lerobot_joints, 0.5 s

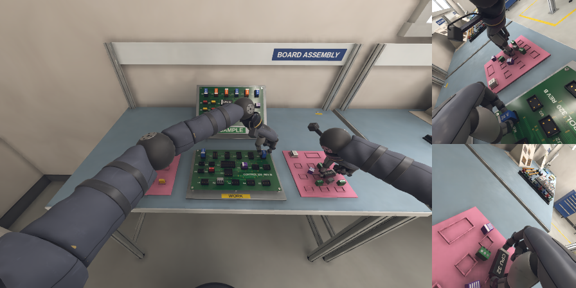R joints 72 53 -80 96 44 -101 109, 568 -373 22, 0 0 -100, 35 -94 0, 35, tips 15 12 125, 15 81 126, 7 44 74, -10 40 66, -21 39 60. L joints 78 -1 -75 48 93 -63 -39, 616 -123 50, 0 0 -100, -14 99 0, 3, tips 15 -34 124, 16 -59 125, 7 -45 63, -10 -42 56, -22 -41 51. Torso joints 662. Base. Camera 132 11 516, 73 10 -67, 13 -99 0
{"right_j1.pos": 72.0, "right_j2.pos": 52.6, "right_j3.pos": -79.5, "right_j4.pos": 95.8, "right_j5.pos": 44.1, "right_j6.pos": -100.8, "right_j7.pos": 109.2, "right_grip.pos": 37, "right_thumb_x.pos": 14.8, "right_thumb_y.pos": 12.1, "right_thumb_z.pos": 124.6, "right_index_x.pos": 14.9, "right_index_y.pos": 80.9, "right_index_z.pos": 125.7, "right_middle_x.pos": 6.7, "right_middle_y.pos": 43.8, "right_middle_z.pos": 73.8, "right_ring_x.pos": -9.6, "right_ring_y.pos": 39.9, "right_ring_z.pos": 65.7, "right_little_x.pos": -20.9, "right_little_y.pos": 38.7, "right_little_z.pos": 59.7, "left_j1.pos": 77.7, "left_j2.pos": -1.5, "left_j3.pos": -74.7, "left_j4.pos": 48.1, "left_j5.pos": 92.9, "left_j6.pos": -63.2, "left_j7.pos": -39.2, "left_grip.pos": 3, "left_thumb_x.pos": 15.1, "left_thumb_y.pos": -34.4, "left_thumb_z.pos": 123.7, "left_index_x.pos": 15.7, "left_index_y.pos": -59.3, "left_index_z.pos": 124.7, "left_middle_x.pos": 6.9, "left_middle_y.pos": -45.3, "left_middle_z.pos": 62.7, "left_ring_x.pos": -10.3, "left_ring_y.pos": -42.1, "left_ring_z.pos": 56.2, "left_little_x.pos": -21.7, "left_little_y.pos": -41.4, "left_little_z.pos": 51.1, "t1.pos": 661.6, "forward.pos": 0.0, "left.pos": 0.0, "turn_left.pos": 0.0}

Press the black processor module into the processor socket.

{"right_j1.pos": 72.0, "right_j2.pos": 52.7, "right_j3.pos": -79.5, "right_j4.pos": 96.0, "right_j5.pos": 44.1, "right_j6.pos": -100.9, "right_j7.pos": 109.3, "right_grip.pos": 18, "right_thumb_x.pos": 15.6, "right_thumb_y.pos": 18.5, "right_thumb_z.pos": 123.6, "right_index_x.pos": 15.8, "right_index_y.pos": 72.0, "right_index_z.pos": 124.8, "right_middle_x.pos": 6.7, "right_middle_y.pos": 43.8, "right_middle_z.pos": 72.8, "right_ring_x.pos": -9.7, "right_ring_y.pos": 40.1, "right_ring_z.pos": 65.1, "right_little_x.pos": -20.9, "right_little_y.pos": 38.7, "right_little_z.pos": 58.7, "left_j1.pos": 78.0, "left_j2.pos": -1.3, "left_j3.pos": -74.5, "left_j4.pos": 48.5, "left_j5.pos": 92.9, "left_j6.pos": -63.6, "left_j7.pos": -38.8, "left_grip.pos": 0, "left_thumb_x.pos": 16.2, "left_thumb_y.pos": -45.8, "left_thumb_z.pos": 120.7, "left_index_x.pos": 17.7, "left_index_y.pos": -49.6, "left_index_z.pos": 121.9, "left_middle_x.pos": 6.8, "left_middle_y.pos": -45.3, "left_middle_z.pos": 62.6, "left_ring_x.pos": -10.5, "left_ring_y.pos": -42.4, "left_ring_z.pos": 55.9, "left_little_x.pos": -21.3, "left_little_y.pos": -41.3, "left_little_z.pos": 51.1, "t1.pos": 661.3, "forward.pos": 0.0, "left.pos": 0.0, "turn_left.pos": 0.0}
